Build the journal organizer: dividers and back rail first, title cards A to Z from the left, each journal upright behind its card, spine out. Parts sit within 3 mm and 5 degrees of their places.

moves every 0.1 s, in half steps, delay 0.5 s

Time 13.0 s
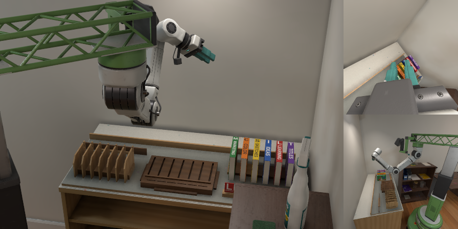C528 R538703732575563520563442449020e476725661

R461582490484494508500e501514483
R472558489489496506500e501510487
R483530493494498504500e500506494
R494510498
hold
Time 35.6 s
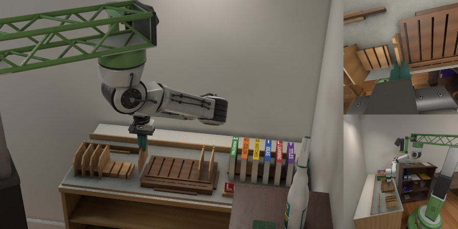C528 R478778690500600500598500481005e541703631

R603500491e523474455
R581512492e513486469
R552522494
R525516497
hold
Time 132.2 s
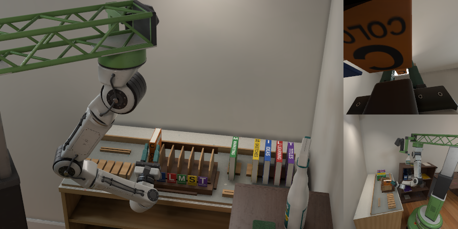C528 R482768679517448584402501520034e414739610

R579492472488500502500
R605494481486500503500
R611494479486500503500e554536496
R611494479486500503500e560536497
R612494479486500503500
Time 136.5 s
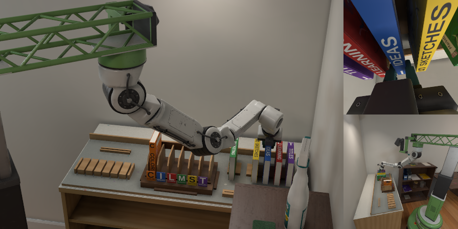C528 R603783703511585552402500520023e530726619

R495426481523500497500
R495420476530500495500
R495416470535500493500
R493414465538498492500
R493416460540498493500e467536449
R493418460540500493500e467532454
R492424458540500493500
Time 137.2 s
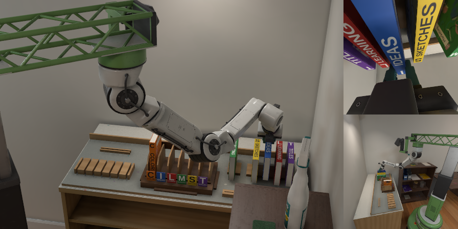C528 R603772700513578562402500520023e526732610

R490428457540500493500
R489434454540500493500
R486438455540500493500
R474446459538498492500
R454456464535498493500
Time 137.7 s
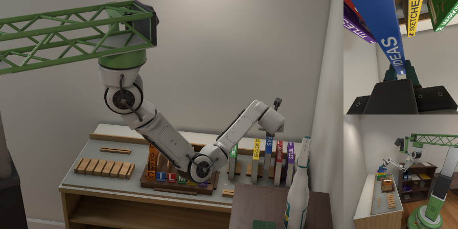C528 R601751690518551584402501520023e517742598

R422474479528500494500
R397488492524500495500
R383496499519500495500
R381500500519498497500
R381502500519498497500
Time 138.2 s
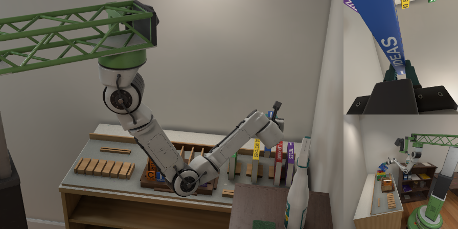C528 R596735679520518596402501520023e505749593

R381502500519498497500
R381502500519500497500
R380504502519498497500e369488519
R380506502519498497500e371478518
R380506502519498495500e375470515
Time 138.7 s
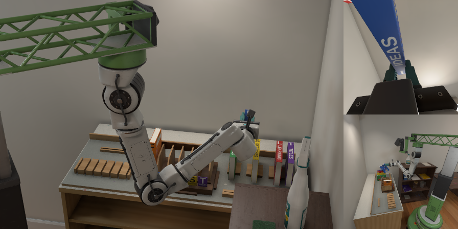C528 R569733677520498598402501520023e474757595

R380508502519498495500
R380508502519498497500
R379508504519498497500
R379510504519498495500
R382512503519498495500e410444502
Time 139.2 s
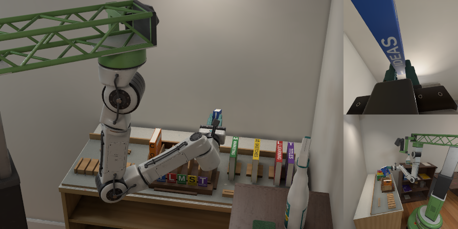C528 R538735676520482596402500521023e440753599

R387516501519498497500
R417530496520498498500
R452542491519498497500
R482532492
hold
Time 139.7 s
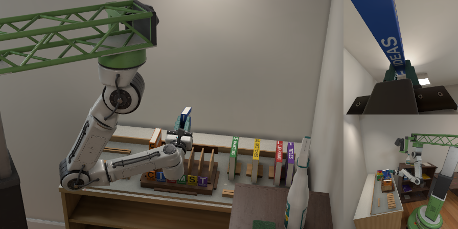C528 R508737677519466592402501521023e413740600

R499500502503500499500
R499498502
hold
hold
R498526499507498499500
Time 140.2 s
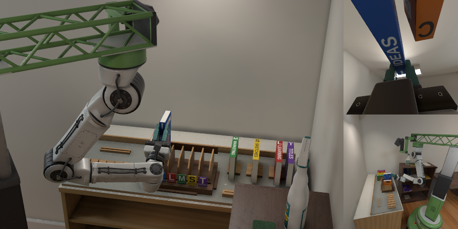C528 R493744675518454587402500520023e408736599

R498554499514498497500
R502570501514500497500
R501570503
R501566507503500499500
R501560507500500500500e530518510
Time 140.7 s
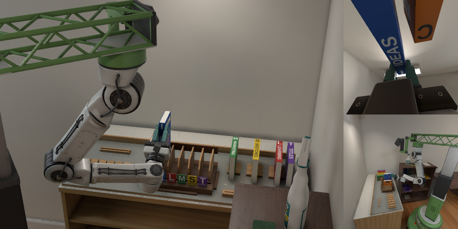C528 R493745676517453587402501520023e409737600

R502544505
R501530503
R499514502
hold
hold
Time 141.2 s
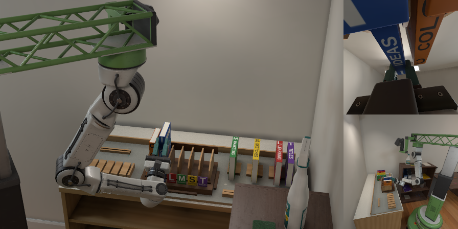C528 R493762676516446583402501520023e419744602

hold
R500500500500500500511
hold
hold
hold
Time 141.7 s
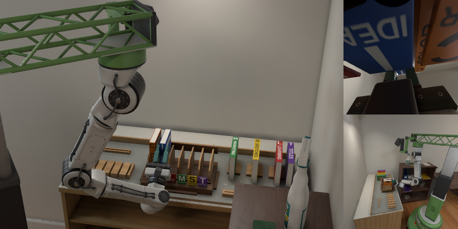C528 R493768677516447583402501520023e421745602

hold
hold
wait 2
R494496474497500501500
R497490449493500501500
R535490452488500502500
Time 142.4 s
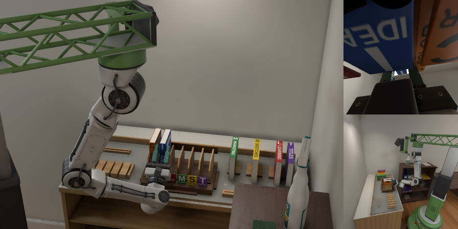C528 R493768677516447583402501520034e421745602

R577492471488500502500
R605494481488500502500
R610494481486500503500
R612494479486500503500
R611494479486500503500
R612494479486502503500
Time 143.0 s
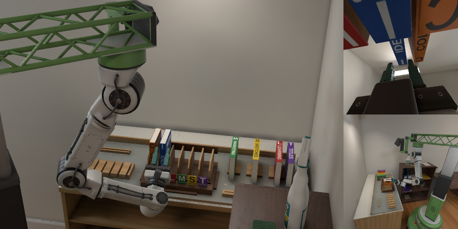C528 R497767669517452586402501520034e421745599

R610494485483502504500
R604498500479500504500
R599502517472500506500
R592506534466502508500
R588506543462502508500
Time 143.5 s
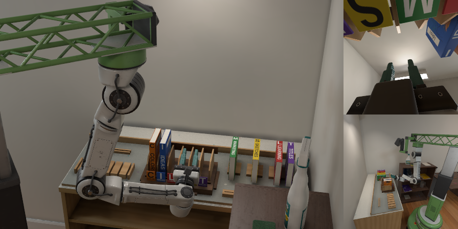C528 R526765664518463591402501519034e439753596

R587508545462500508500
R587508545460500507500
R586510544460502507500
R585508546460502507500
R586510544460502507500
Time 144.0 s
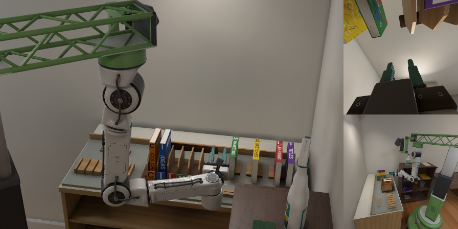C528 R552765667519486597402500520034e460757594

R586510542460500507500
R585510542462500508500e611466520
R585508542460502507500e611456524
R585508540460502507500e612446533
R585508540460500507500e612436544
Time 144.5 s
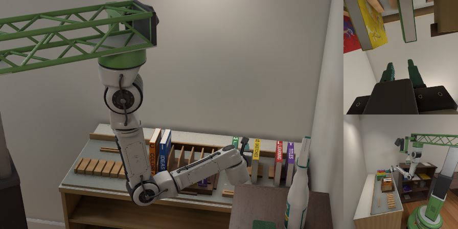C528 R575767679519521596402501519034e485755596

R583510539460500507500e609422551
R578512541462500508500
R561522545463500506500
R543536544465500507500
R521554528467500506500e544416572
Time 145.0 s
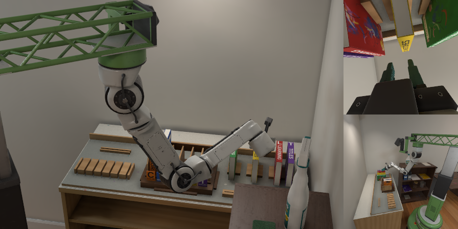C528 R598769690517553583402500519034e514743604

R506564507470502505500e526432563
R500550494480502502500
hold
hold
hold
